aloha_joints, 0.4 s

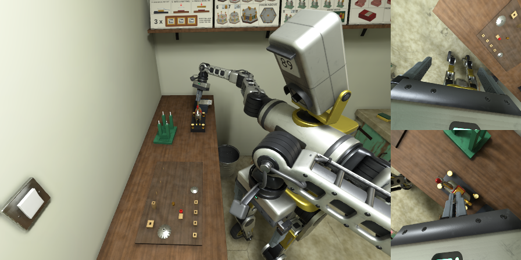R joints 95 125 -90 59 -74 91 -87, 64 -724 210, 33 12 -94, 37 -93 1, 4. L joints 119 40 -91 106 117 -100 69, 379 140 379, 0 0 -100, 0 -100 0, 110. Torso joints 476. Base. Camera 596 275 809, -36 -71 -61, -88 47 -3
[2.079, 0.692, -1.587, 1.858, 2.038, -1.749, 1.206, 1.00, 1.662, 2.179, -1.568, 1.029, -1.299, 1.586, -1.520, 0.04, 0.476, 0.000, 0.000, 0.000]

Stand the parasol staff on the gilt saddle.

[2.078, 0.692, -1.587, 1.858, 2.038, -1.748, 1.206, 1.00, 1.664, 2.180, -1.573, 1.029, -1.299, 1.583, -1.521, 0.12, 0.476, 0.000, 0.000, 0.000]
